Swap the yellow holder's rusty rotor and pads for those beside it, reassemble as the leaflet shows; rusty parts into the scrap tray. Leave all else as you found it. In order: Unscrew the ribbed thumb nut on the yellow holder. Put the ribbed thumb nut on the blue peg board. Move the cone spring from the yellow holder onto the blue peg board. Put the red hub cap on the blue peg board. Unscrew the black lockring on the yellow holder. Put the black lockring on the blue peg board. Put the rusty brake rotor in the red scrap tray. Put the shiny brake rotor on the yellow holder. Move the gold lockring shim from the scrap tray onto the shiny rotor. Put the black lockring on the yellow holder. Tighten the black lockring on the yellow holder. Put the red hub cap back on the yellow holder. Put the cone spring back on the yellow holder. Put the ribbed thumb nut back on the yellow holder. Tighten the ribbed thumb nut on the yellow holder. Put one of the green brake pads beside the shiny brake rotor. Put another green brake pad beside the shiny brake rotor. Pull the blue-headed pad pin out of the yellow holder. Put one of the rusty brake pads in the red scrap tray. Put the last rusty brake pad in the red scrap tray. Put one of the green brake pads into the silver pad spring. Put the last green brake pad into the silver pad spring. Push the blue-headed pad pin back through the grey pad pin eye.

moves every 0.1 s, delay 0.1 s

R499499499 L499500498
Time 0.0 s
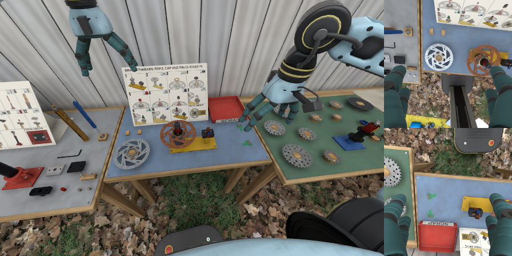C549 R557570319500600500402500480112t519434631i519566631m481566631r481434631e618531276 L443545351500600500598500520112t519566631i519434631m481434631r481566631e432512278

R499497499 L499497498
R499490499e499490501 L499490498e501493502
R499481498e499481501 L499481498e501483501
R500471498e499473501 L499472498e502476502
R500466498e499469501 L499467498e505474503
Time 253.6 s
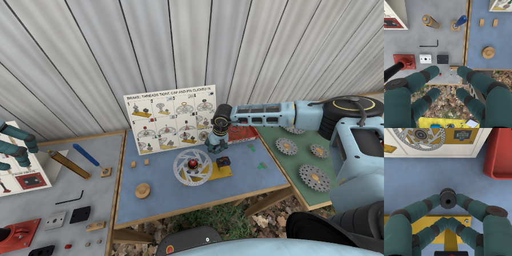C549 R531637338500600500597500523015t518485630i519516631m481505627r481494627e595556305 L400570290500600500598500520023t519520631i519480631m481480631r481520631e376539222

R482456483500448500500e497482502
R480466481500441500500e492485504
R479473480500437500500t500519491i500469483m500483490r500517490
R479476480500437500500t500518492i500471485m500485491r500515491
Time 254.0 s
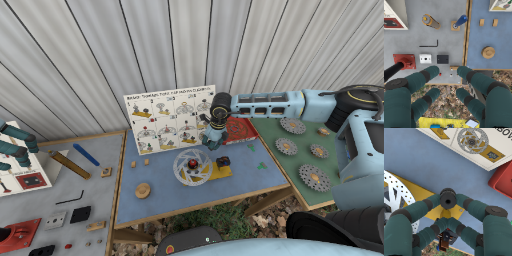C549 R526623334500600501571500571015t518485631i519516631m481505627r481494627e595549306 L400570291500600500598500520023t519520631i519480631m481480631r481520631e376538222

R479477480499437500500i500472486m500486492r500514492
R479478480499437500500t500517493i500473487m500487493r500513493
R479479479499437499500
R479478480500437500500t500516493e485490507
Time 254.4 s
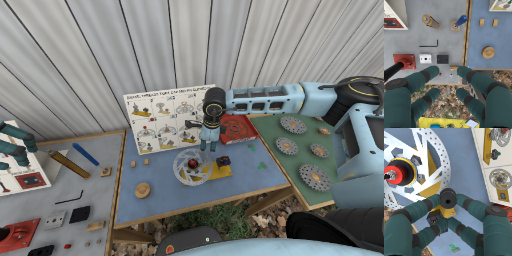C549 R519615328500600500508500600015t518485631i519516631m481505627r481494627e592546307 L400569291500600500598500520023t519520631i519480631m481480631r481520631e376538222

R479478480500437500500i500474487m500488493r500512493e483490507
R479478480500437500500t500515494m500488494r500512494e484489506
R479479480500437500500e482491506
R479481481500439500500
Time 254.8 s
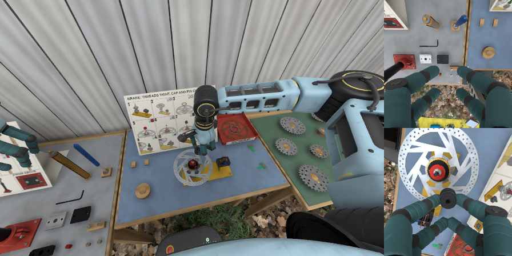C549 R512609322500600500442500581015t518485631i519516631m481505627r481494627e587544309 L400571291500600500598500520023t519520631i519480631m481480631r481520631e376539222

R483493484499449500500
R489507488499463500500
R494512492499478500500i500475488m500489494r500511494
R498509496500490501500
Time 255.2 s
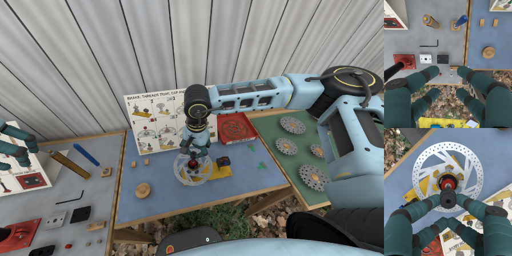C549 R506607317500600500408500540015t518485631i519516631m481505627r481494627e582542311 L400570291500600500598500520023t519520631i519480631m481480631r481520631e376539222

hold
hold
hold
hold
R502501500500500500500
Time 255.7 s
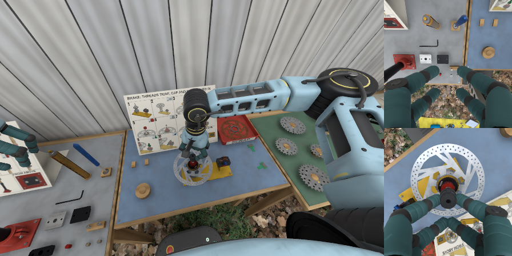C549 R506609316500600500406500535015t518485631i519516631m481505627r481494627e581544312 L400570291500600500598500520023t519520631i519480631m481480631r481520631e376539222

R502502500
R501502500
hold
R501501499
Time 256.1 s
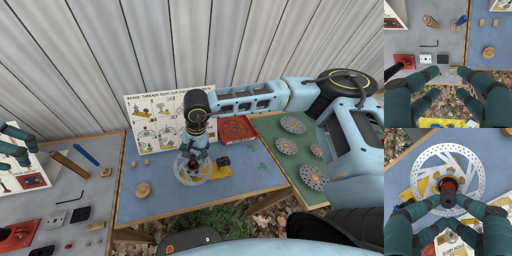C549 R506610316500600500406500535015t518485631i519516631m481505627r481494627e582544312 L400570291500600500598500520023t519520631i519480631m481480631r481520631e376539222

R501501499
R502501499
R502501499
R502501499
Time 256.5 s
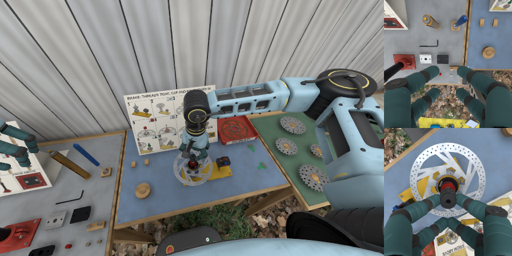C549 R506610316500600500406500535015t518485631i519516631m481505627r481494627e582544312 L400570291500600500598500520023t519520631i519480631m481480631r481520631e376539222

R501502499
R501503499
R501504500
R501504500
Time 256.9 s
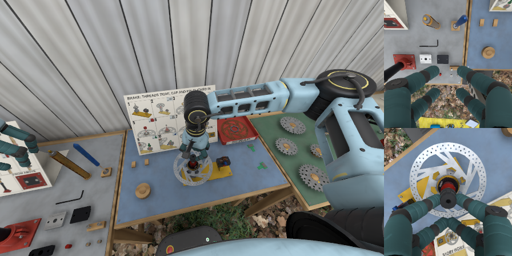C549 R506611316500600500406500535015t518485631i519516631m481505627r481494627e582544312 L400570291500600500598500520023t519520631i519480631m481480631r481520631e376539222

R501504499
R501503499
R501502499
hold
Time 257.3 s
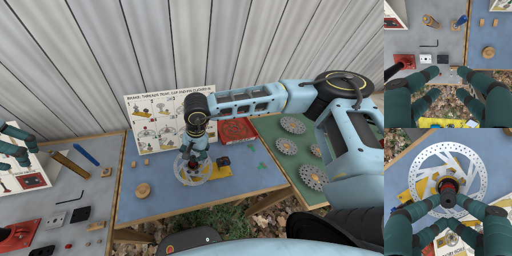C549 R506612316500600500406500535015t518485631i519516631m481505627r481494627e581545312 L400570291500600500598500520023t519520631i519480631m481480631r481520631e376539222

hold
hold
R504500497500524500500
R507500495500548500500
R509500492500567500500e508496497
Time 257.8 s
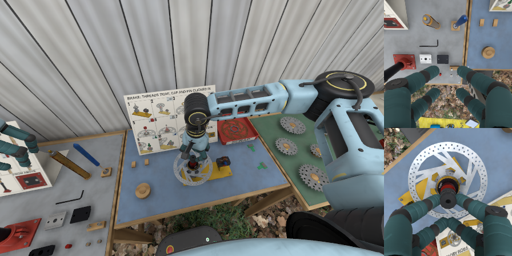C549 R506612316500600500411500546015t518485631i519516631m481505627r481494627e582545312 L400570291500600500598500520023t519520631i519480631m481480631r481520631e376539222

R509500490500574500500
R507500488500576500500
R504501487500577500500
R502501487500578500500
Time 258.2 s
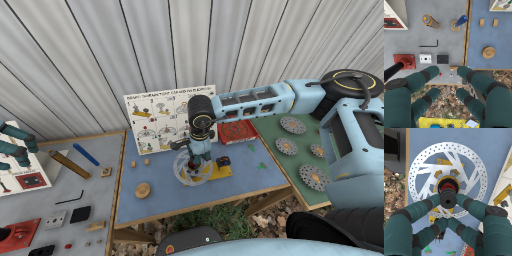C549 R508612313500600500471500596015t518485631i519516631m481505627r481494627e584544311 L400570291500600500598500520023t519520631i519480631m481480631r481520631e376539222

R499500487499578500500t501514494
R496500488499578500500e495497502
R494500489500577500500
R492500490500577500500
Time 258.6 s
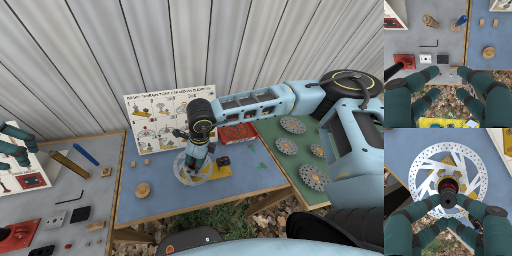C549 R508612310500600500554500584015t519485631i519516631m481505627r481494627e584544311 L400570291500600500598500520023t519520631i519480631m481480631r481520631e376539222

R490500492500577500500
R489500495500578500500
R488500497500578500500t500515494i500474487m500488494r500512494e487498504
R488500500500578501500e488497503
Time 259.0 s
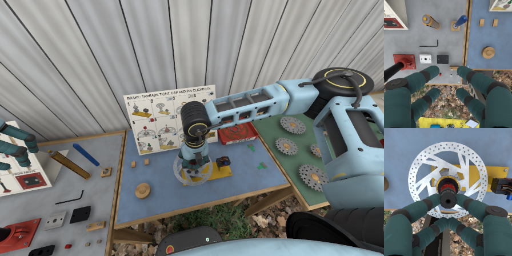C549 R505612308500600500599500514015t519485631i519516631m481505627r481494627e580544312 L400570291500600500598500520023t519520631i519480631m481480631r481520631e376539222

R489500503500578501500
R490500505500577501500
R492500507500577500500
R494501509500577500500
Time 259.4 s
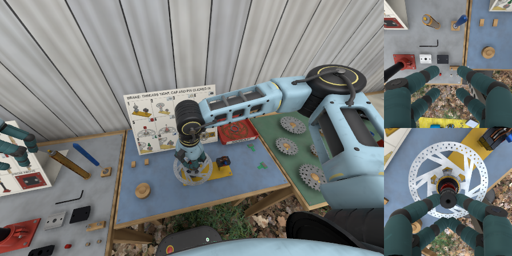C549 R501612309500600500575500434015t519485631i519516631m481505627r481494627e576543313 L400570291500600500598500520023t519520631i519480631m481480631r481520631e376539222

R496500511500578500500
R499500511500578500500e498496500
R501500512500578500500e499497500
R504500511501577500500e503496499
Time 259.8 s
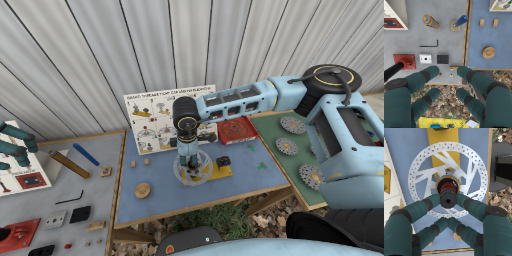C549 R499612312500600500499500400015t519485631i519516631m481505627r481494627e575543313 L400570291500600500598500520023t519520631i519480631m481480631r481520631e376538222

R506500510501577500500e505498499
R509500509501577500500e508497498
R510500507500574501500
R508500504500554501500
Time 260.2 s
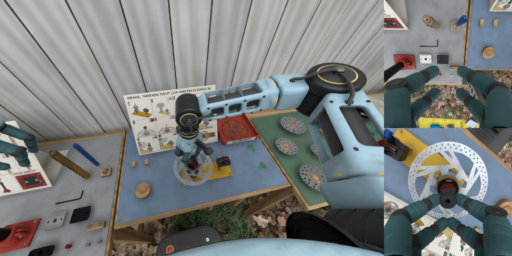C549 R501612316500600500424500435015t519485631i519516631m481505627r481494627e576542313 L400570291500600500598500520023t519520631i519480631m481480631r481520631e376539222

R505500502500531500500
hold
hold
hold
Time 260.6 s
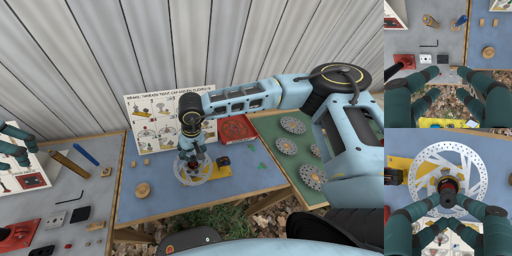C549 R502612317500600500406500467015t519484631i519516631m481505627r481494627e577541313 L400570291500600500598500520023t519520631i519480631m481480631r481520631e376539222

hold
Rt500507497i500487495m500494497r500506497
Rt500499500i500499500m500501500r500501500
Rt500498500i500502500m500502500r500498500
Rt500496500i500504500m500504500r500496500
Rt500494500i500507500m500510501r500490501
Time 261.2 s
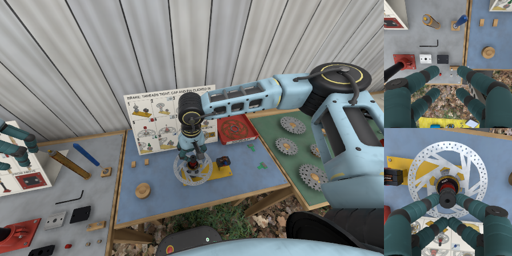C549 R502612317500600500406500467018t519482631i519517631m481507628r481493628e577541313 L400570291500600500598500520023t519520631i519480631m481480631r481520631e376539222

Rt500493500i500507499m500512502r500488502
Rt500497500i500504500m500512503r500489503
Rm500508502r500492502
R500500498500488500500m500505501
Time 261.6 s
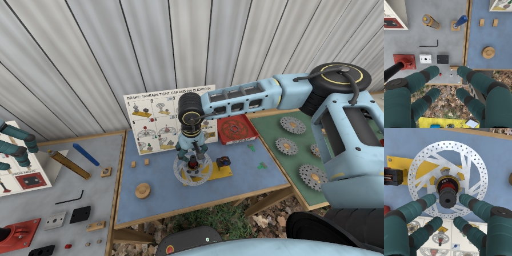C549 R502612317500600500406500467031t519476631i519523631m481517629r481483629e577541313 L400570291500600500598500520023t519520631i519480631m481480631r481520631e376539222

R496500496500466500500m500503501r500497501
R494500494500445500500
R493499492500432501500
R494499490500427501500m500501500r500499500
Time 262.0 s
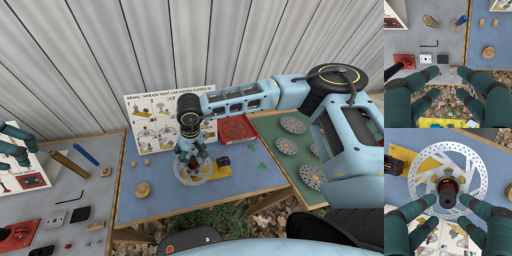C549 R501612316500600500419500442031t519477631i519524631m481522631r481478631e576542313 L400570291500600500598500520023t519520631i519480631m481480631r481520631e376539222

R496499489500425500500e495499501
R498500488500425500500
R500500487500425500500
R503499487500425500500
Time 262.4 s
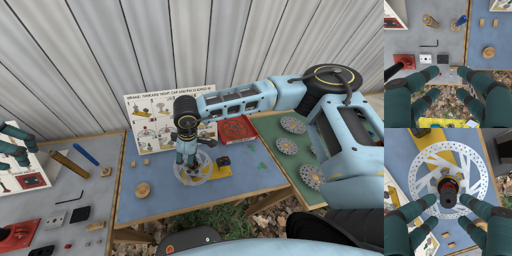C549 R499612313500600500487500401031t519477631i519524631m481523631r481477631e574542313 L400570290500600500598500520023t519520631i519480631m481480631r481520631e376539222

R505499488500425500500
R508499489500425500500
R509500491500425501500e508499498
R511500493500425501500
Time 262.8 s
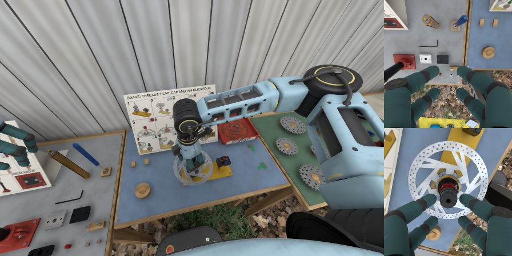C549 R500612309500600500565500424031t519477631i519524631m481523631r481477631e575543313 L400570291500600500598500520023t519520631i519480631m481480631r481520631e376538222

R512499496500425500500
R513499497500425500500
R513499500500425500500
R513500502500425500500
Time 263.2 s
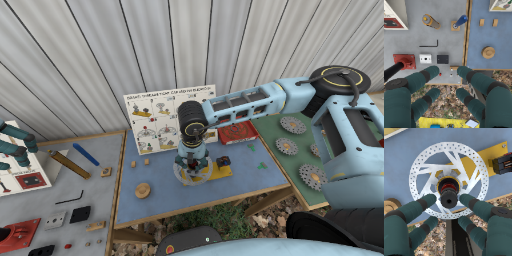C549 R504612308500600500600500496031t519477631i519524631m481523631r481477631e579543312 L400570291500600500598500520023t519520631i519480631m481480631r481520631e376539222

R512500505500425500500e510501497
R510499507500425500500e509499497
R508499508500425500500e507499498
R506499510500425500500e507499498
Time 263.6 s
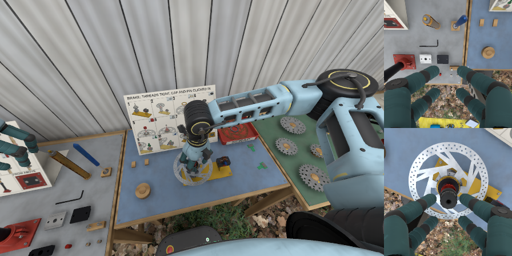C549 R507612309500600500570500572031t519477631i519524631m481523631r481477631e582544311 L400570291500600500598500520023t519520631i519480631m481480631r481520631e376539222

R505499511500425500500
R503500509500437500500
R502500506500459500500
R501500502
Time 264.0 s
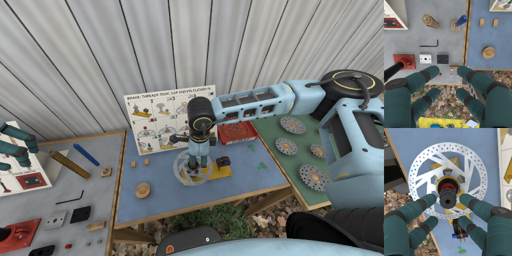C549 R509612312500600500497500600031t519477631i519524631m481523631r481477631e584544311 L400570291500600500598500520023t519520631i519480631m481480631r481520631e376539222

hold
hold
hold
Rt500505500i500495500m500495500r500505500
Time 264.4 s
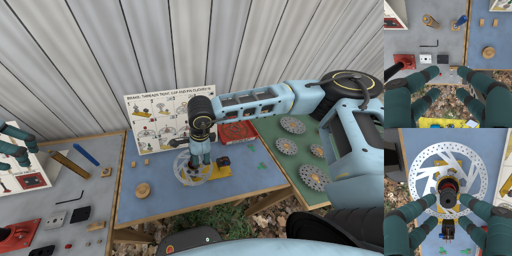C549 R509612313500600500479500598031t519477631i519524631m481523631r481477631e584544311 L400570291500600500598500520023t519520631i519480631m481480631r481520631e376539222

Rt500510500
Rt500504500i500495500
Rt500505500i500495500m500495500r500505500
Rt500499500i500495500m500496500r500505500
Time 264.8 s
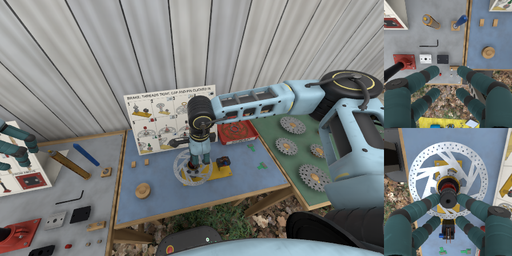C549 R509612313500600500479500598020t519483631i519519631m481519631r481481631e584544311 L400570291500600500598500520023t519520631i519480631m481480631r481520631e376539222

Ri500499500m500496500
Rt500510496i500484494m500486495r500514495
Rt500521490i500470484m500473485r500526485
R501499499500504500500t500527485i500462475m500466477r500533477
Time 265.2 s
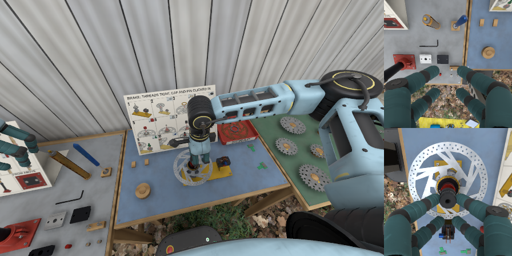C549 R509612313500600500479500598017t519484631i519517631m481510629r481490629e584544311 L400570291500600500598500520023t519520631i519480631m481480631r481520631e376539222

R501499495500523500500t500524487i500464477m500476483r500524483
R501499492500546501500t500524488i500464478m500477485r500523485
R499499489500563501500
R498499488500571500500e497497501
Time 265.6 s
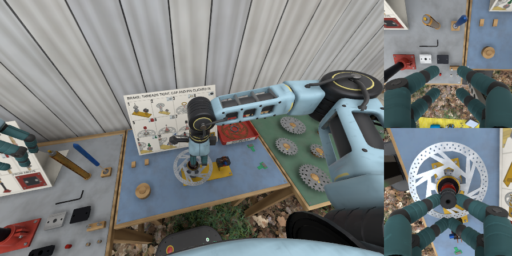C549 R509612312500600500508500600015t519485630i519516631m481505627r481495626e584544311 L400570290500600500598500520023t519520631i519480631m481480631r481520631e376539222

R495499489500574500500e494495502
R493499490500575500500
R492499492500576500500
R490499494500576500500
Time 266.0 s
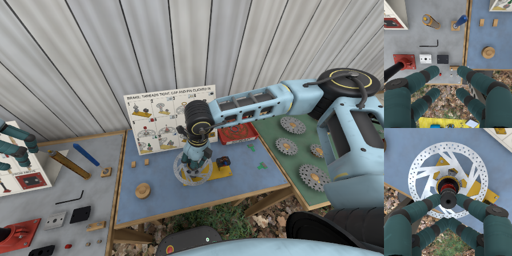C549 R507612308500600500578500562015t519485630i519516631m481505627r481495627e582544311 L400570291500600500598500520023t519520631i519480631m481480631r481520631e376539222

R489499496500576500500
R489499498500575500500
R489499501501575501500e489498503
R490499503501575501500e489495502
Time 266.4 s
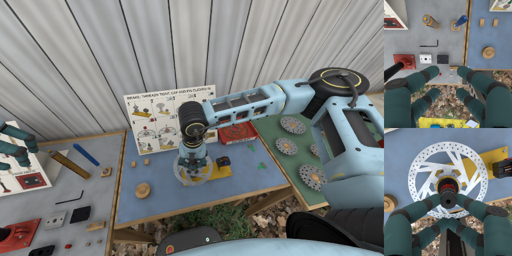C549 R503612308501600500599499484015t519485630i519516631m481505627r481495627e579544312 L400570291500600500598500520023t519520631i519480631m481480631r481520631e376539222

R491499505501575500500
R492499507500576500500
R494499509500576500500
R497499510500576500500t499523489r500522485
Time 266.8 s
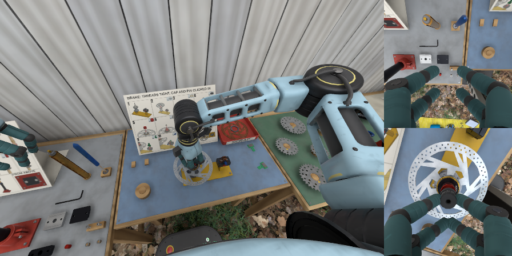C549 R500612310500600500554500416015t519485630i519516631m481505627r481495627e575542313 L400570290500600500598500520023t519520631i519480631m481480631r481520631e376539222

R499499510501575500500
R501499510501575500500
R504499510501575500500e503496499
R506499509500575500500e504496499
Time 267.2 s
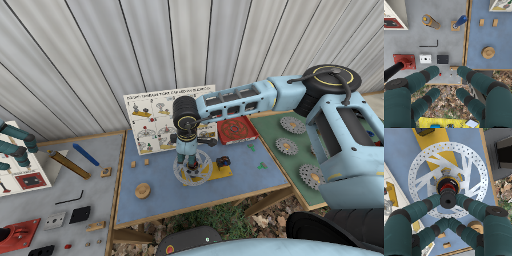C549 R499612313500600500474500403015t518485630i519516631m481505627r481495627e574543313 L400570290500600500598500520023t519520631i519480631m481480631r481520631e376539222

R508499508500576500500e507495498
R509499507500572500500i500465479m500478486r500522486
R507499504500553500500
Ri500466479
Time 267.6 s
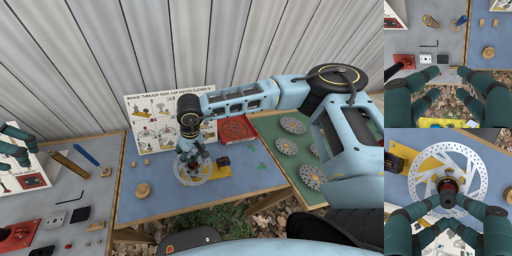C549 R502612316500600500412500453015t518485630i519516631m481505627r481495627e576542313 L400570290500600500598500520023t519520631i519480631m481480631r481520631e376539222

hold
hold
hold
hold
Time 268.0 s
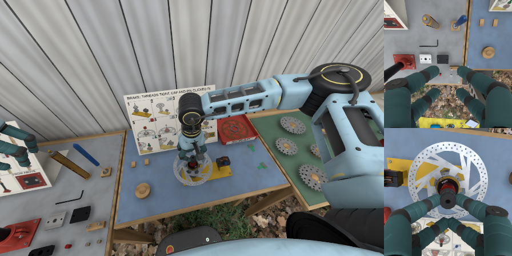C549 R502612316500600500405500469015t518485630i519516631m481505627r481495627e577542313 L400570291500600500598500520023t519520631i519480631m481480631r481520631e376539222

Rt500512496i500481492m500488494r500511494
Rt500499500i500499500m500499500r500499500
Rt500498500i500502500m500502500r500498500
Rt500496500i500504500m500504500r500496500
Rt500495500i500506500m500510501r500491501
Rt500494500i500506500m500512503r500489503
Rt500497500i500504500m500512503r500488503
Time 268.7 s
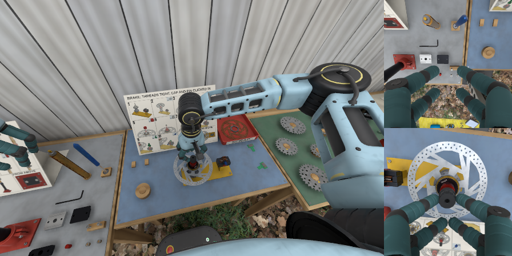C549 R502612317500600500405500468023t518480631i519519631m481509627r481491627e577541313 L400570291500600500598500520023t519520631i519480631m481480631r481520631e376539222

Rm500509503r500491503
R500499498501488500500
R497499496501466500500
R494499494500445500500m500502500r500498500
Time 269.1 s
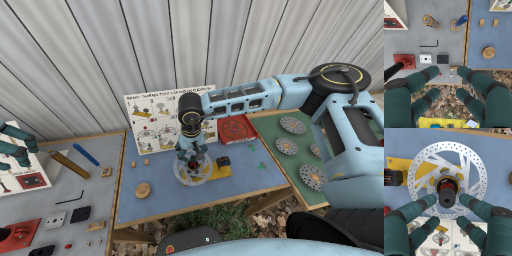C549 R502612316500600500406500466030t518477631i519523631m481521631r481479631e577541313 L400570290500600500598500520023t519520631i519480631m481480631r481520631e376539222

R493500492500432500500
R494500490500427500500m500501500r500499500
R496500489500426500500e495500501
R498500487500426500500
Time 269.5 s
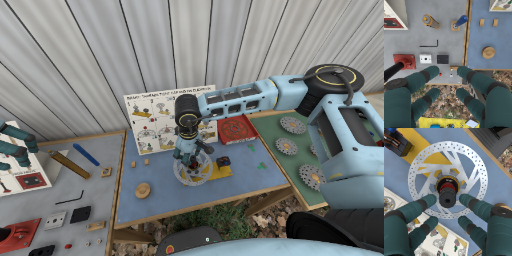C549 R500612315500600500447500415030t518477631i519523631m481523631r481477631e575543313 L400570291500600500598500520023t519520631i519480631m481480631r481520631e376539222

R501499487500425500500
R503499488500425500500
R506499489500425500500
R508500490500425500500
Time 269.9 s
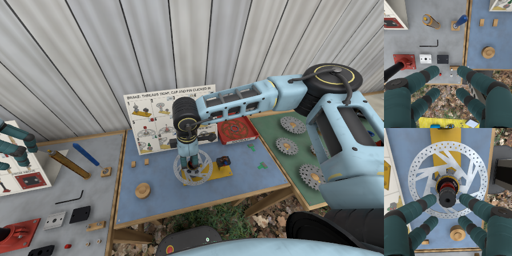C549 R500612311500600500526500404030t518477631i519523631m481523631r481477631e575542313 L400570290500600500598500520023t519520631i519480631m481480631r481520631e376538222

R509500491500425500500e508501499
R511500493500425500500e509500498
R512500495500425500500e510498497
R513500497500425500500
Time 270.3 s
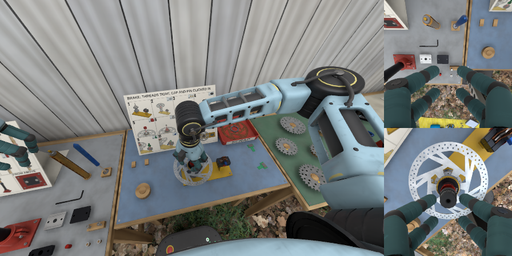C549 R502612308500600500589500454030t518477631i519523631m481523631r481477631e577544313 L400570291500600500598500520023t519520631i519480631m481480631r481520631e376539222

R513499500500425500500
R513499502500426500500
R512500504500425500500
R510500506500425500500e510500497
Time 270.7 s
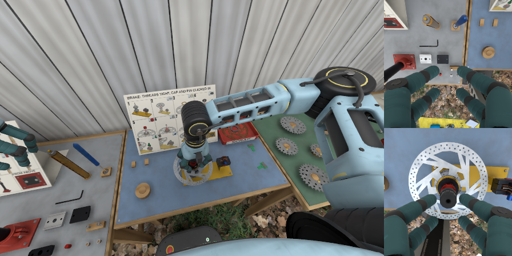C549 R506612308500600500594500535030t518477631i519523631m481523631r481477631e581543312 L400570291500600500598500520023t519520631i519480631m481480631r481520631e376539222

R508500508500425500500
R506499510500425500500
R504500511500425500500
R502500510500438500500
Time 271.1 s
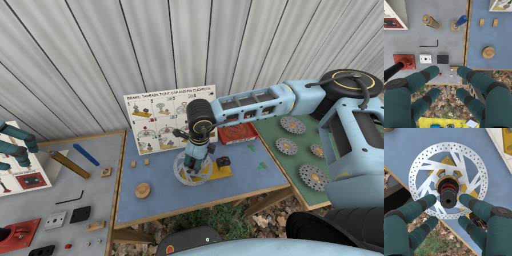C549 R508612310500600500537500593030t518477631i519523631m481523631r481477631e584544311 L400570291500600500598500520023t519520631i519480631m481480631r481520631e376539222

R502500506500460500500
hold
hold
hold
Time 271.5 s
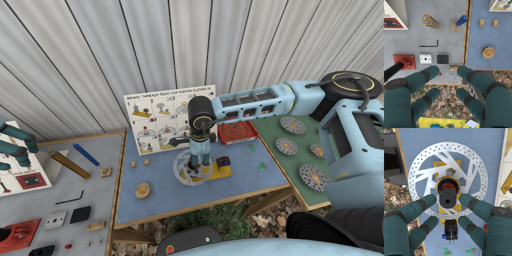C549 R509612313500600500484500599030t518477631i519523631m481523631r481477631e584545311 L400570291500600500598500520023t519520631i519480631m481480631r481520631e376539222

hold
Rt500505500i500495500m500495500r500504500
Rt500510500
Ri500495500m500495500r500505500
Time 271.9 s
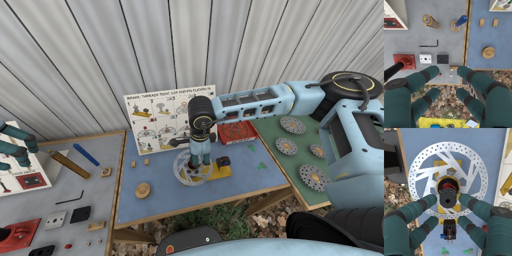C549 R509612313500600500482500598026t518479631i519522631m481521631r481478631e584545311 L400570291500600500598500520023t519520631i519480631m481480631r481520631e376539222

Rt500504500i500495500m500495500r500504500
Rt500498500i500499500m500495500r500504500
Rr500504500
Rt500507498i500491497m500493498r500507498
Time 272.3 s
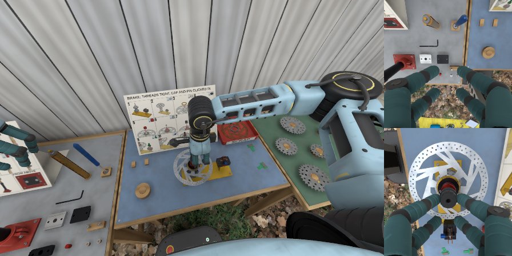C549 R509612313500600500483500598021t518482631i519519631m481516631r481483631e584545311 L400570291500600500598500520023t519520631i519480631m481480631r481520631e376539222

Rt500518493i500475489m500479489r500522490
Rt500527487i500463478m500467479r500533479
Rt500527485i500462475m500470478r500530479
R501499499500503500500t500525487i500463477m500476484r500524484
